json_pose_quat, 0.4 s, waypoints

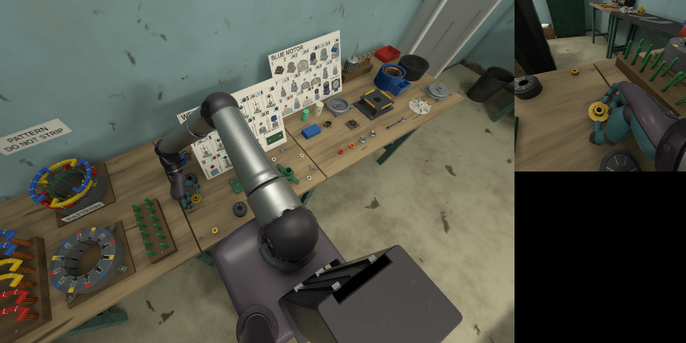R 418 163 10, -35 -38 -86, -73 68 0, 23, tips 16 20 106, 17 73 107, 7 43 67, -10 41 59, -21 41 53. Base. Head -31 60. Camera 1 121 833, 43 -25 -87, -51 -86 0
{"arm": {"position": [0.418, 0.163, 0.010], "rotation": [0.247, 0.384, -0.883, 0.107], "gripper": 0.023, "thumb": [0.016, 0.020, 0.106], "index": [0.017, 0.073, 0.107], "middle": [0.007, 0.043, 0.067], "ring": [-0.010, 0.041, 0.059], "little": [-0.021, 0.041, 0.053]}, "base": [0.000, 0.000, 0.000], "head": [-0.535, 1.051]}

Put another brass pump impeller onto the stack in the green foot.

{"arm": {"position": [0.414, 0.131, 0.110], "rotation": [0.250, 0.334, -0.904, 0.092], "gripper": 0.020, "thumb": [0.016, 0.022, 0.105], "index": [0.017, 0.070, 0.106], "middle": [0.007, 0.044, 0.066], "ring": [-0.011, 0.042, 0.058]}}
